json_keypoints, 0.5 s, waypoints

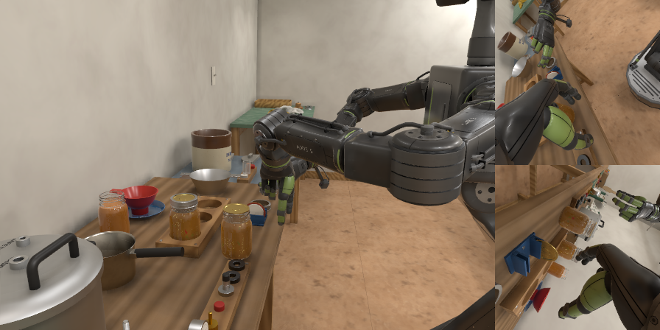R 537 -114 127, 95 6 -30, -7 100 -2, 90, tips 15 -6 124, 23 100 125, 6 99 125, -10 40 66, -22 39 59. L 445 201 159, 0 10 -99, -1 99 10, 66, tips 15 -6 125, 24 -87 125, 6 -87 126, -10 -40 66, -22 -39 60. Base. Camera 363 1003 500, 19 -94 -27, -98 -20 1
{"right": {"points": [422.7, -121.0, 162.9, 540.9, -168.7, 128.6, 533.3, -59.0, 126.3], "thumb": [15.1, -5.6, 124.5], "index": [23.5, 99.7, 125.1], "middle": [6.4, 99.0, 125.1], "ring": [-10.0, 39.9, 65.8], "little": [-21.6, 39.1, 59.4]}, "left": {"points": [445.2, 188.6, 278.2, 444.5, 243.9, 163.4, 445.6, 158.3, 154.4], "thumb": [15.0, -6.4, 124.5], "index": [24.2, -87.5, 125.2], "middle": [5.7, -87.4, 125.8], "ring": [-9.8, -39.9, 66.2], "little": [-21.6, -39.3, 59.7]}, "base": [0.0, 0.0, 0.000]}

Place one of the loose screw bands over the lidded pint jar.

{"right": {"points": [459.1, -121.8, 190.2, 527.3, -191.7, 101.7, 568.9, -92.7, 123.2], "thumb": [15.3, -5.0, 124.6], "index": [23.4, 99.6, 125.1], "middle": [6.3, 99.2, 125.0], "ring": [-10.1, 40.8, 64.9], "little": [-20.8, 39.1, 58.4]}, "left": {"points": [445.1, 189.7, 278.0, 444.6, 245.1, 163.1, 445.1, 159.2, 154.2], "thumb": [15.0, -6.5, 124.5], "index": [24.0, -87.0, 125.3], "middle": [6.6, -87.6, 125.3], "ring": [-9.8, -40.0, 65.6], "little": [-21.4, -39.4, 59.7]}, "base": [0.5, -0.5, 0.000]}
